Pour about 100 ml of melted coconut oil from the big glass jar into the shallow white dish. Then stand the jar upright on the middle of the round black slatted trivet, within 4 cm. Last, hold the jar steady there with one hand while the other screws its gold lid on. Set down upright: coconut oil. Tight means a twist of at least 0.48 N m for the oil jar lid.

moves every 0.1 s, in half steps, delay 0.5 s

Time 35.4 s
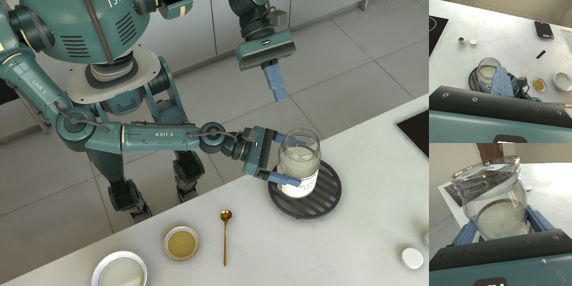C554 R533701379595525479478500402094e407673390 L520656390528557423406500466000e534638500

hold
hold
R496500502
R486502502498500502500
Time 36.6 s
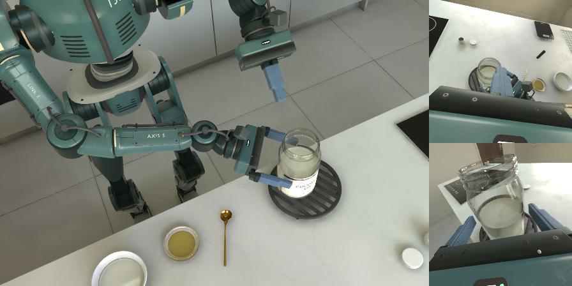C554 R525700381594525479478499402110e397675382 L520656390528557423406500466000e534638500

R437516449513504548500e495356491
R442516445513504546500e503370506
R445510446512504541500e497416508
R443512446509506543500e490468501
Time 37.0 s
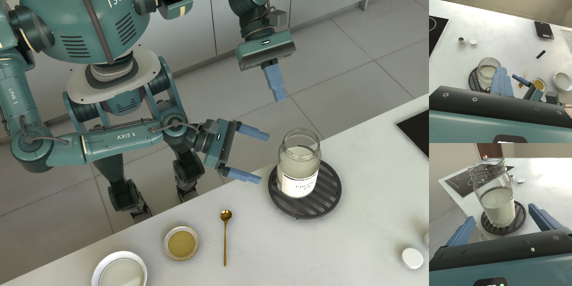C554 R507697380591537479478500403110e385661371 L520656390528557423406500466000e534638500

R434516443513506550500e492494497
R426518440516504556500
R420516437516504558500
R420516439516504558500
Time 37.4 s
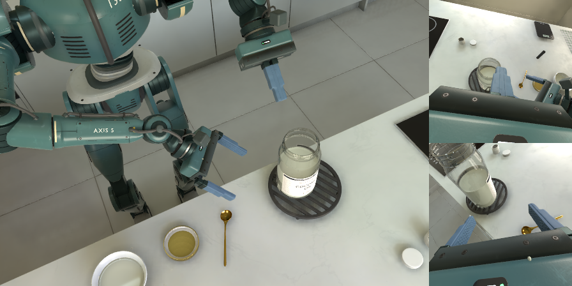C554 R493700369573566482475502403110e383636370 L520656390528557423406500466000e534638500

R426512444514504554500
R435508453513504546500
R453506467510502533500
R470504479506502523500
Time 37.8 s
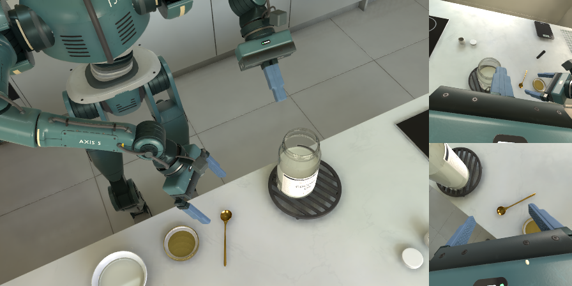C554 R478703356542590488471501404110e383636370 L520656390528557423406501466000e534638500

hold
R496500496
hold
hold
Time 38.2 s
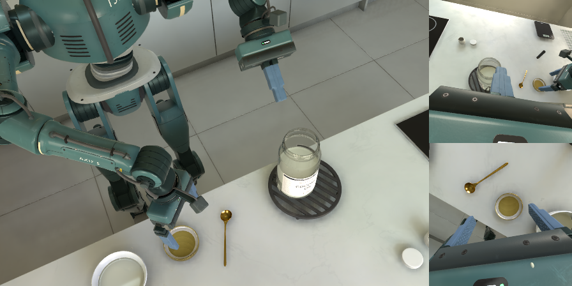C554 R463705345507600499468501405110e390640373 L520656390528557423406501466000e534638500

hold
hold
R500502498
R502504498
